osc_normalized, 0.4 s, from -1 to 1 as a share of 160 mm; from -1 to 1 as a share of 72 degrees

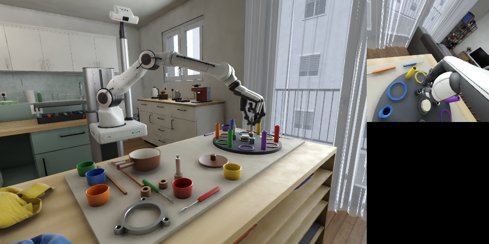R 699 547 115, 3 2 -100, 78 62 3, 1, tips 21 54 177, 34 74 178, 9 78 178, -15 61 80, -31 60 72. Base. Camera 1275 -280 315, -81 56 -20, 57 82 -3

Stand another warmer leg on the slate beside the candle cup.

[-0.007, -0.004, -0.052, -0.007, -0.006, -0.001, 1.00, 0.000, 0.000, 0.000, 0.000, 0.000, 0.000, 0.000, 0.000, 0.000, 0.000, 0.000, 0.000, 0.000, 0.000, 0.000, 0.000, 0.000, 0.000]
